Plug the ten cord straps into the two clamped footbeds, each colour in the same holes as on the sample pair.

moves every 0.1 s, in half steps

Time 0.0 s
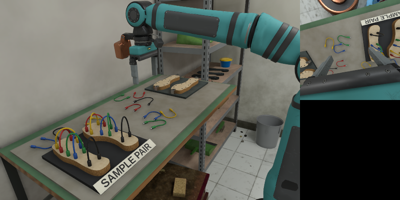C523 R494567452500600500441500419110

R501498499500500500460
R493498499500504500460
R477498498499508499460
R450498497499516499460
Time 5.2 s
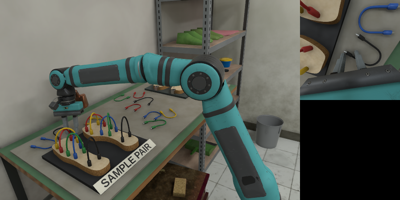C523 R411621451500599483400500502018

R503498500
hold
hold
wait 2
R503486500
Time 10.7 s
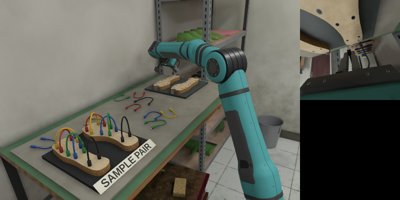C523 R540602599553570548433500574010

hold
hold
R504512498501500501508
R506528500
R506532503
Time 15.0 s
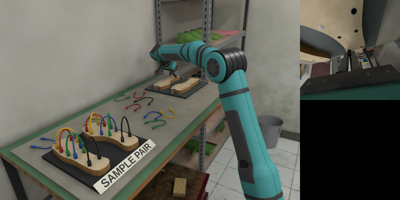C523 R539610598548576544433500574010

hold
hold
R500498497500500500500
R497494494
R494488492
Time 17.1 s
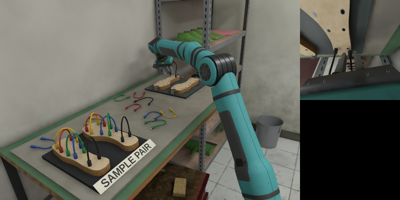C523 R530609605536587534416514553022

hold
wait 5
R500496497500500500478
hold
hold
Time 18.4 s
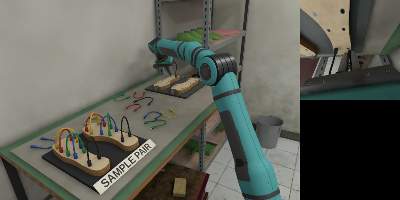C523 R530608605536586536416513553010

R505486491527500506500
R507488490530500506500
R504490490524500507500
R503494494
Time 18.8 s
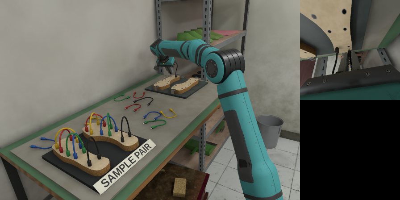C523 R531607604533581549416502554010

R501496496507500501500
hold
hold
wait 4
R501500499
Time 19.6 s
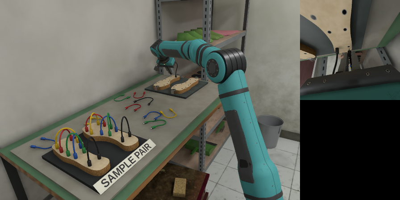C523 R531607604533580550416500554010

R503506497
R503510497
R500512497
R500514497
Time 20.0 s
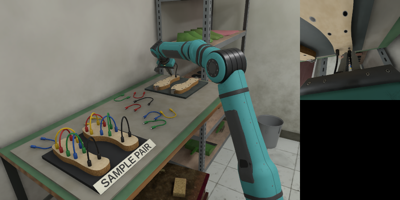C523 R532609604533580550416500554010

R501520499499500501500
R503526503497500503500
R506530506494500503500
R506528506
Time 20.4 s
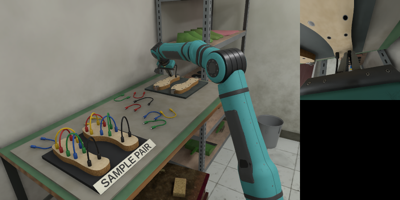C523 R531611604532581550416500554010

R506526506
hold
R504524504
R504516501499500499500
R503506500501500499500
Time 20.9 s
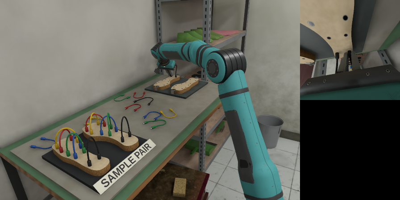C523 R531611604532581550416500554010

R503504500
hold
hold
R503500497
R503494497
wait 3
R503494497500500500512
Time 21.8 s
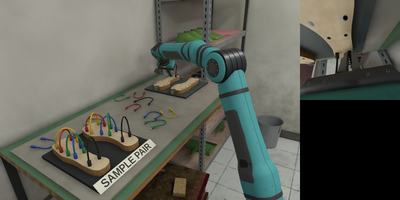C523 R531611604532580550416500554010

hold
R500496497
hold
R497494494
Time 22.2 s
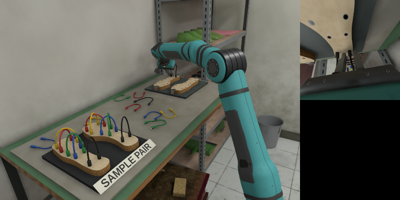C523 R532611604532581550416500554022

R495486487
R489476473499500501500
R482470452496500504500
R473472427490500507500
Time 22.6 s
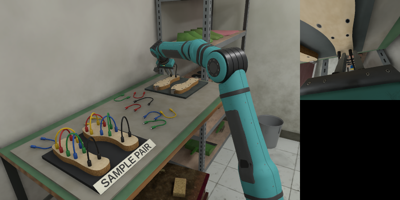C523 R530608600531581549416500554022

R467478402485498510500
R461486382479498513500
R459496369475498515500
R457500362473498516500
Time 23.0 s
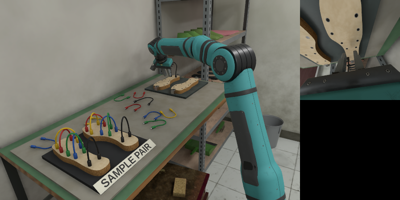C523 R523606582525588540415499553022

R457500360471498516500
R457500360471498516500
R457500360471498516500
R456500358472498518500
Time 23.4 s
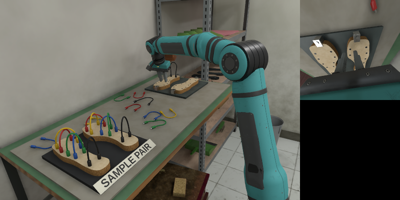C523 R515606558516595526415500552022

R457500357472498518500
R456500358471498516500
R457498360471498516500
R456498358471498516500
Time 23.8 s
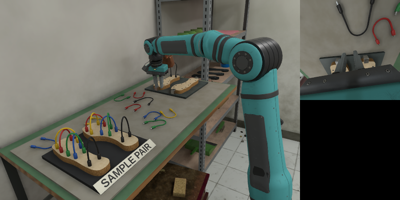C523 R507607534506599510414500551022

R457498357471498516500
R457498357471498516500
R456498358471498516500
R456496358471500516500
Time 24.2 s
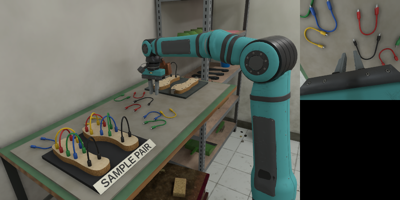C523 R499607509496600493414500550022

R456496358471500516500
R459498367471498516500
R463504379475498515500
R471508403480498512500
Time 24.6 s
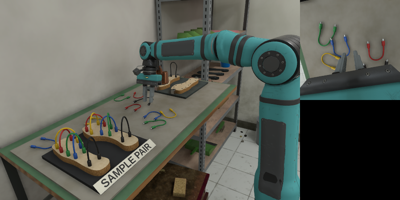C523 R492607486487596477413500550022

R480514431486500509500
R489514459490500504500
R495510482
hold
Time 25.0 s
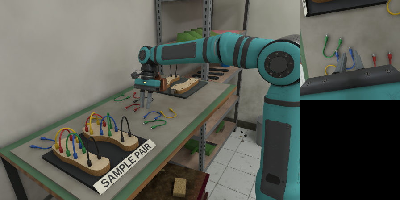C523 R489609477483594471413500550022

hold
R501500499
hold
hold
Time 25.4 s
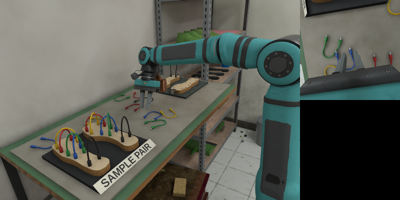C523 R489610477483594470413500550022

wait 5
R503498500
hold
hold
hold
R501510499
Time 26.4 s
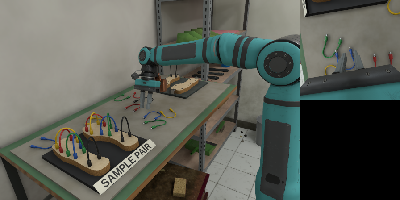C523 R489610477483594470413500550022

R501522499
R500538500
R500546500
R501544499
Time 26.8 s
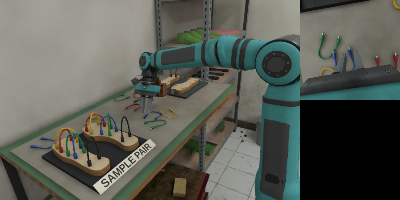C523 R489617478484594470413500549022

R501534499
R501518499
R501508499
R501502499
hold
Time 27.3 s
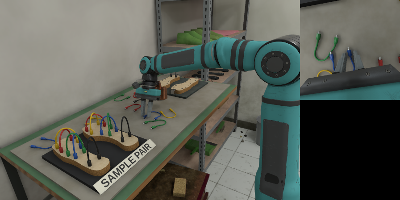C523 R489620478483594470413500550022

hold
R501502499500500500478
hold
hold
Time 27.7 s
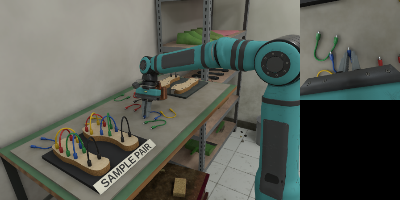C523 R489620478483594470413500549010

hold
R501496499
R501484499
R500462500503496500500
R499436501506488497500
R502420510513476495500
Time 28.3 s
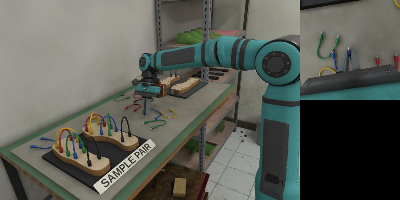C523 R489615478484594471412500547010

R503414525520462491500
R514426549527450489500
R524446576531442491500
R536468601535438495500
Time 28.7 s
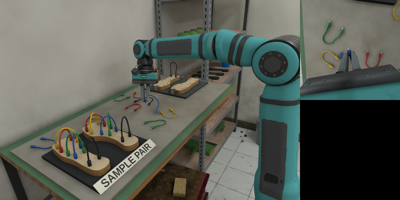C523 R491603486496598482402500522010

R547484619538434498500
R551492629540432502500
R551496632540432505500
R550498633538432509500
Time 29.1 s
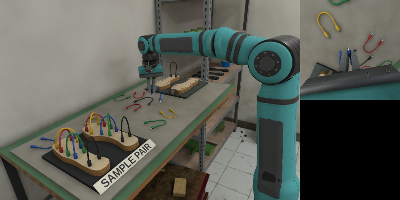C523 R499601507498600504402499481010

R548498632538432512500
R547498631537432516500
R545496629536432520500
R544496628533432526500
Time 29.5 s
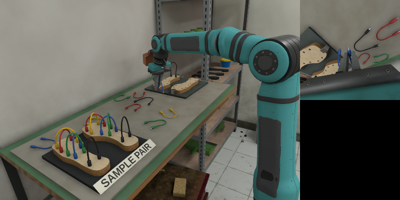C523 R507601530484596522418500443010

R542494626530432529500
R541494625528434532500
R541494622523434533500
R541494619519434535500
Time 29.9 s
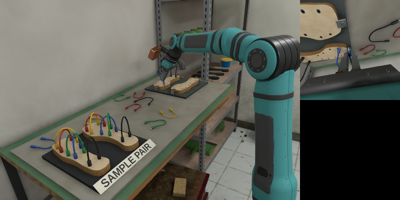C523 R514600552457587525448499415010

R542492615515434536500
R541496605512440534500
R536502590508448530500
R527508567505460524500
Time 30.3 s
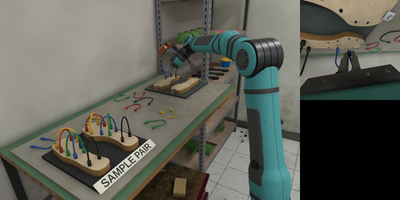C523 R522600572434574512482500402010

R518514542502474516500
R510512521500486508500
R506508506
R503502500
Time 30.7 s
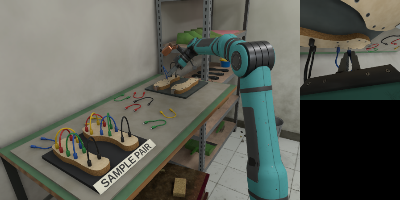C523 R524602578428569504494500400010

hold
hold
hold
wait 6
R500496497
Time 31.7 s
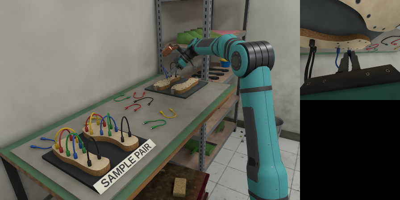C523 R524603578428569504494500400010

hold
hold
hold
R496510496500500500508
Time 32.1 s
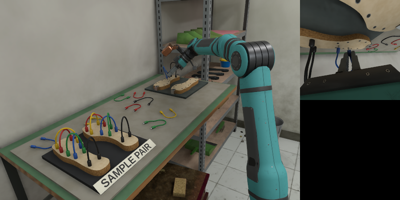C523 R524603578428569504494500400010

R490522496
R489526497
R490520499
R491512497
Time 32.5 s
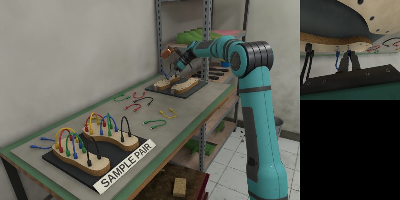C523 R522607578428569504494500400011

R493508496
R496506496
R500504497
R506502497
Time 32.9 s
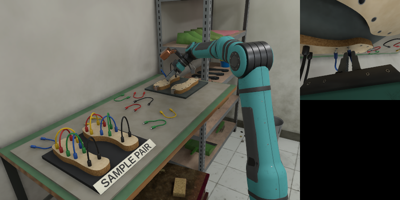C523 R522608578428569504494500400011

R511502497
R514500497
R514498497
R514498497500500497508
